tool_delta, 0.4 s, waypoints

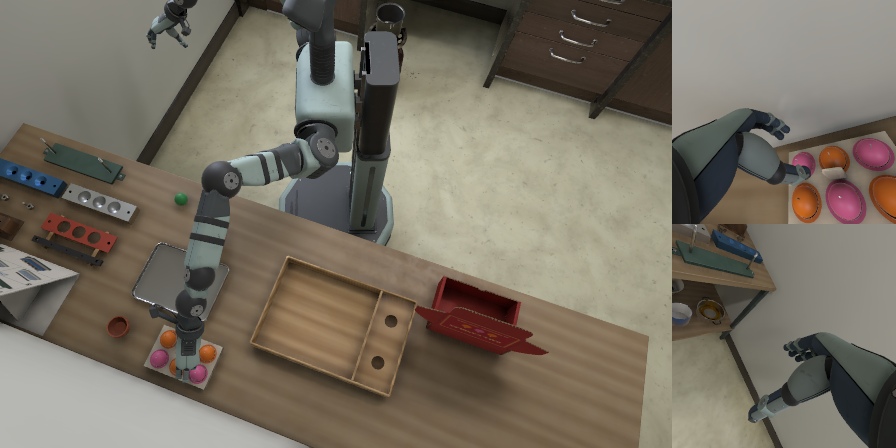R -506 1155 1114, 0 100 0, -100 0 -2, 81, tips 13 -10 103, 18 89 104, 3 90 105, -11 90 102. L -364 1244 158, -26 96 -8, -10 6 99, 52, tips 13 -7 105, 20 -72 106, 5 -71 105, -8 -34 53. Base. Camera 1354, 2 92 40, 100 -2 0

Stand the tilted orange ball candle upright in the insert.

R500500500 L524528506497497548501t500500500i500500500m500500500r500500502 B500500500
